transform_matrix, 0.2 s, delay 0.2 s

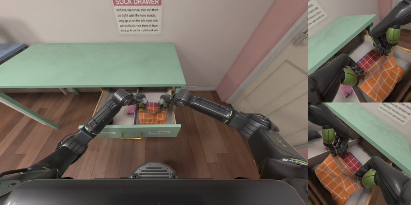R 486 -52 138, -10 19 -98, 94 34 -3, 0, tips 17 37 126, 22 50 126, 6 52 127, -12 43 120, -27 48 109. L 489 66 140, -9 -18 -98, -95 31 3, 0, tips 17 -37 125, 22 -51 126, 8 -51 127, -13 -47 122, -27 -49 109. Base. Head 0 52. Camera 98 0 696, 61 0 -79, 0 -100 0
right matrix: -0.331 0.938 -0.099 0.486 0.920 0.344 0.185 -0.052 0.208 -0.029 -0.978 0.138; gripper: 0.000; thumb: 0.017 0.037 0.126; index: 0.022 0.050 0.126; middle: 0.006 0.052 0.127; ring: -0.012 0.043 0.120; little: -0.027 0.048 0.109
left matrix: -0.299 -0.950 -0.088 0.489 -0.934 0.311 -0.177 0.066 0.195 0.029 -0.980 0.140; gripper: 0.000; thumb: 0.017 -0.037 0.125; index: 0.022 -0.051 0.126; middle: 0.008 -0.051 0.127; ring: -0.013 -0.047 0.122; little: -0.027 -0.049 0.109
base: 0.000 0.000 0.000
head: 0.000 0.907

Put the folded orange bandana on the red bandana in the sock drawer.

right matrix: -0.325 0.930 -0.170 0.517 0.925 0.351 0.146 -0.051 0.196 -0.110 -0.974 0.109; thumb: 0.020 0.076 0.106; index: 0.018 0.029 0.116; middle: 0.005 0.038 0.121; little: -0.027 0.049 0.109
left matrix: -0.293 -0.943 -0.158 0.520 -0.937 0.316 -0.150 0.067 0.192 0.104 -0.976 0.112; thumb: 0.019 -0.072 0.107; index: 0.018 -0.029 0.115; middle: 0.005 -0.038 0.120; ring: -0.013 -0.048 0.122
